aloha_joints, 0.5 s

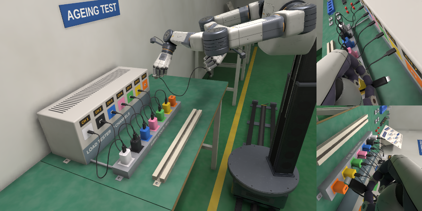R joints 75 10 -98 124 16 -79 23, 425 118 216, 72 -11 -68, 15 99 0, 0, tips 17 37 107, 19 51 108, 7 45 63, -10 43 56, -22 42 50. L joints 80 17 -90 72 48 -101 129, 668 139 179, 15 -5 -99, -30 -95 0, 0, tips 17 -37 107, 19 -51 108, 7 -45 63, -10 -43 56, -22 -42 51. Torso joints 758. Base. Camera 484 1188 608, 16 -86 -49, -99 -14 -7
[1.399, 0.295, -1.564, 1.254, 0.831, -1.766, 2.254, 0.00, 0.017, -0.037, 0.107, 0.019, -0.051, 0.108, 0.007, -0.045, 0.063, -0.010, -0.043, 0.056, -0.022, -0.042, 0.051, 1.316, 0.172, -1.713, 2.157, 0.274, -1.380, 0.405, 0.00, 0.017, 0.037, 0.107, 0.019, 0.051, 0.108, 0.007, 0.045, 0.063, -0.010, 0.043, 0.056, -0.022, 0.042, 0.050, 0.758, 0.000, 0.000, 0.000]

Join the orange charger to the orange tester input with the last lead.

[1.342, 0.279, -1.585, 1.218, 0.779, -1.702, 2.295, 0.00, 0.019, -0.049, 0.100, 0.022, -0.039, 0.100, 0.007, -0.045, 0.062, -0.010, -0.043, 0.055, -0.022, -0.042, 0.051, 1.291, 0.069, -1.931, 1.959, -0.165, -1.409, 0.408, 0.00, 0.019, 0.049, 0.101, 0.022, 0.039, 0.100, 0.007, 0.045, 0.063, -0.010, 0.044, 0.055, -0.022, 0.042, 0.051, 0.758, 0.000, 0.000, 0.000]
